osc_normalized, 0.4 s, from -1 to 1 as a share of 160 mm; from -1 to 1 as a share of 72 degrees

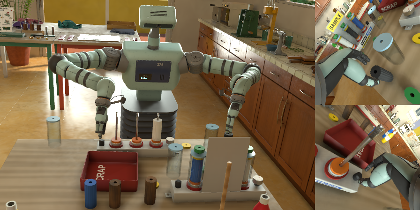R 574 -257 889, 0 0 -100, 96 -28 0, 14, tips 13 20 105, 13 58 105, 5 36 62. L 568 295 915, 0 0 -100, -91 41 0, 52, tips 13 -7 105, 20 -71 105, 6 -72 105. Base. Camera 1814 -223 1518, -92 14 -37, 13 99 7

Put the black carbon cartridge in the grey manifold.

[0.001, 0.000, -0.001, 0.000, 0.000, 0.000, 0.63, 0.000, 0.000, 0.000, 0.000, 0.000, 0.000, 0.000, 0.000, 0.000, -0.001, 0.000, -0.024, 0.000, 0.000, 0.000, -0.28, 0.000, 0.000, 0.000, 0.000, 0.000, 0.000, 0.000, 0.000, 0.000, 0.000, 0.000, 0.000]
